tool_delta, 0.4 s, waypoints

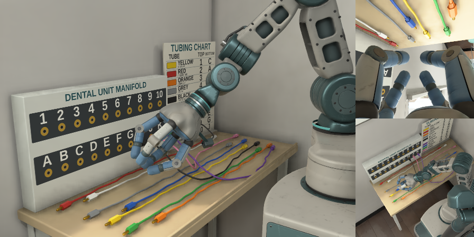R -75 272 759, -69 66 -30, -9 -49 -87, 32, tips 0 -26 157, 26 0 158, 0 26 157, -25 0 157. Camera 1212, 0 23 97, 100 1 0

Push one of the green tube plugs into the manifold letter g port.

R556546572469538463501t500500500i500500500m500501500r499500500
